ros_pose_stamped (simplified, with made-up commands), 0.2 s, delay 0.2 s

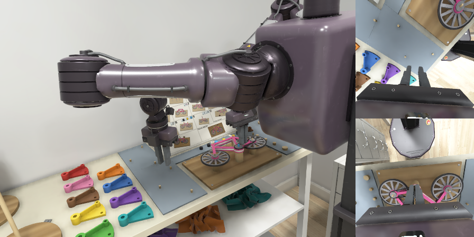R 334 -22 913, -1 0 -100, 7 100 0, 4. L 390 281 930, 0 0 -100, -89 -45 0, 19. Base. Camera -305 587 1376, 81 -44 -37, -52 -84 -13
right_pose: {position: {x: 0.3344, y: -0.0222, z: 0.9127}, orientation: {x: -0.035, y: -0.999, z: 0.002, w: 0.003}}
right_gripper: {position: 0.0035}
left_pose: {position: {x: 0.3895, y: 0.2810, z: 0.9301}, orientation: {x: 0.853, y: -0.522, z: 0.001, w: 0.002}}
left_gripper: {position: 0.0188}
base: {forward: 0.0000, left: 0.0000, turn_left: 0.000}

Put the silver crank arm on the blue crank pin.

right_pose: {position: {x: 0.3337, y: -0.0223, z: 0.9048}, orientation: {x: -0.036, y: -0.999, z: 0.002, w: 0.003}}
right_gripper: {position: 0.0002}
left_pose: {position: {x: 0.3897, y: 0.2807, z: 0.9302}, orientation: {x: 0.853, y: -0.522, z: 0.000, w: 0.002}}
